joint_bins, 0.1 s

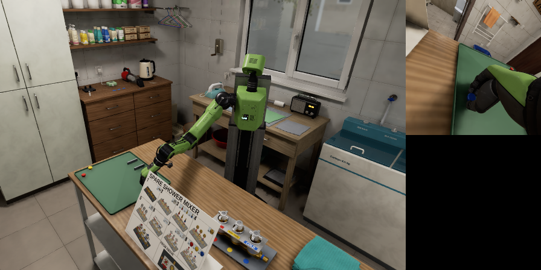R joints 35 32 75 -87 47, 592 -486 844, 0 0 -100, 50 -86 0, 18, tips 15 28 125, 24 61 126, 7 62 125, -10 40 66. Torso joints 637. Base. Camera 1661 -21 1775, -87 -15 -47, -19 98 3

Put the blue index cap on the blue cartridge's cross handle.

128 128 128 127 128 3 128 131 127 128 127 127 127 127 127 128 128 128 128 128 128 128
